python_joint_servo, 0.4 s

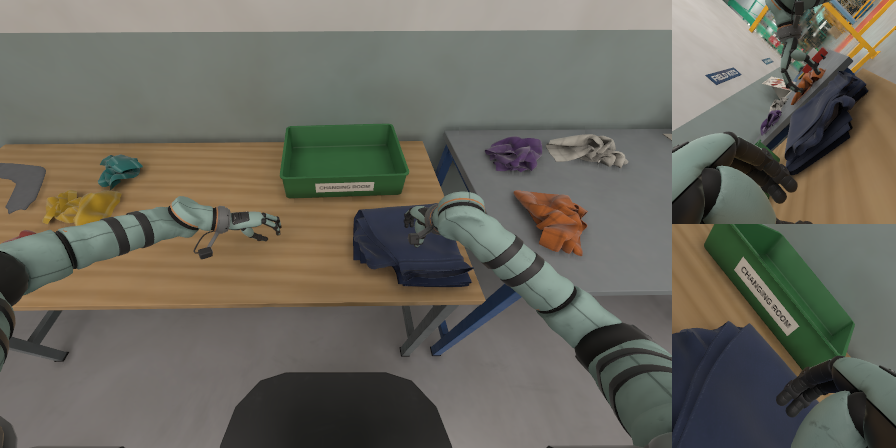R joints 28 40 -30 110 55 -91 63, 487 -198 126, 0 0 -100, 99 16 0, 49, tips 13 8 104, 18 71 105, 4 70 105. L joints 52 59 -73 82 -35 38 76, 500 173 105, 13 -40 -91, -29 86 -42, 26, tips 13 -20 105, 18 -58 105, 4 -59 105. Torso joints 324. Base. Head 0 48. Camera 97 -1 649, 63 0 -78, 0 -100 0
right.servo_j([0.495, 0.706, -0.526, 1.922, 0.953, -1.585, 1.106])
right.gripper.move(0.049)
right.move_thumb(0.013, 0.008, 0.104)
right.move_index(0.018, 0.071, 0.105)
right.move_middle(0.004, 0.070, 0.105)
left.servo_j([0.910, 1.031, -1.280, 1.424, -0.617, 0.657, 1.321])
left.gripper.move(0.026)
left.move_thumb(0.013, -0.020, 0.105)
left.move_index(0.018, -0.058, 0.105)
left.move_middle(0.004, -0.059, 0.105)
torso.move(0.324)
base.move(0.000, 0.000, 0.000)
head.move(-0.001, 0.839)

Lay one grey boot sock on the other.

right.gripper.move(0.050)
left.move_thumb(0.013, -0.020, 0.104)
left.move_index(0.018, -0.059, 0.105)
base.move(-0.003, 0.102, -0.027)
head.move(-0.002, 0.839)
